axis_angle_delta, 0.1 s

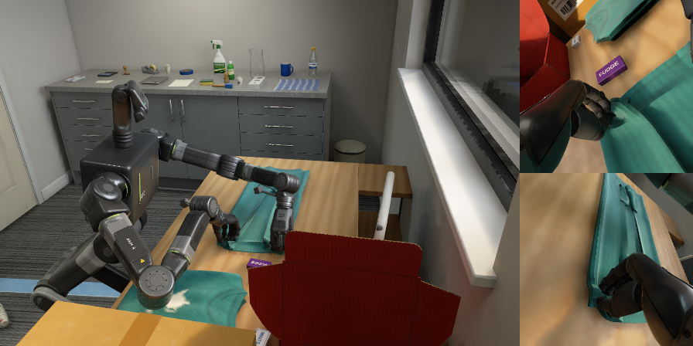R 375 -38 19, 0 0 -100, 43 90 0, 8, tips 14 31 125, 21 54 126, 4 54 125, -12 55 122, -28 57 109. L 574 -70 16, 1 -1 -100, 14 99 -1, 0, tips 18 -50 119, 25 -55 124, 5 -56 124, -12 -54 122, -27 -56 109. Base. Camera 661 -1213 879, -11 89 -45, 99 10 -4

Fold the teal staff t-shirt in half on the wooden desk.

right position: 0.1 0.2 -0.3; rotation: 0.50 0.77 -0.40 0.1; gripper: 0.0; thumb: 0.1 0.2 -0.1; index: 0.0 -0.6 -0.1; middle: 0.0 -0.5 0.0; ring: 0.0 -0.5 0.0; little: 0.0 -0.4 0.0
left position: 0.0 0.2 -0.4; rotation: 0.98 0.20 0.07 0.4; thumb: 0.2 -2.3 -1.4; index: -0.5 1.7 -0.8; middle: 0.0 1.0 -0.4; ring: 0.0 0.2 0.0; little: 0.0 0.1 0.0
base: 0.0 0.0 0.0
